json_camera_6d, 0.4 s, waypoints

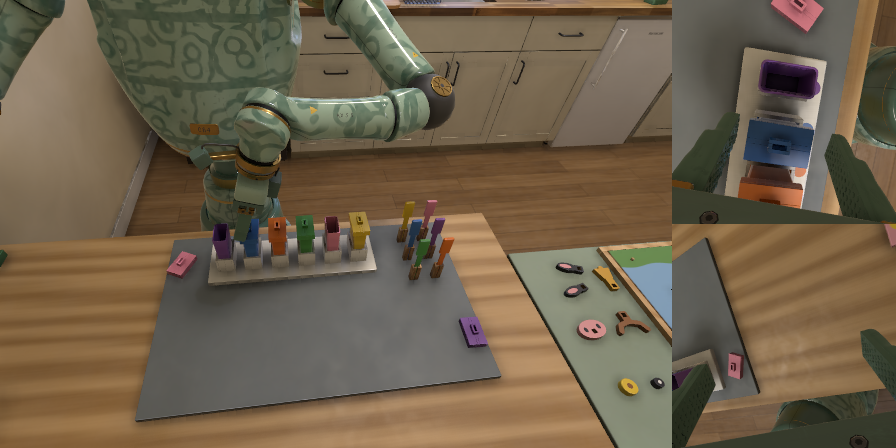R -549 -49 548, 34 83 44, -93 26 25, 110. L -168 -9 682, -33 67 67, -6 -72 69, 65. Base. Camera 626, 4 -69 -72
{"right": {"position": [-0.549, -0.049, 0.548], "rotation": [-0.094, 0.495, -0.864, -0.934, 0.256, 0.248], "gripper": 0.110}, "left": {"position": [-0.168, -0.009, 0.682], "rotation": [-0.942, -0.184, -0.280, -0.064, -0.722, 0.689], "gripper": 0.065}, "base": [0.000, 0.000, 0.000]}

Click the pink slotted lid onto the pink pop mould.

{"right": {"position": [-0.549, -0.048, 0.548], "rotation": [-0.094, 0.495, -0.864, -0.934, 0.256, 0.249], "gripper": 0.110}, "left": {"position": [-0.250, 0.007, 0.685], "rotation": [-0.973, -0.229, 0.010, 0.174, -0.707, 0.685], "gripper": 0.068}, "base": [0.000, 0.000, 0.000]}
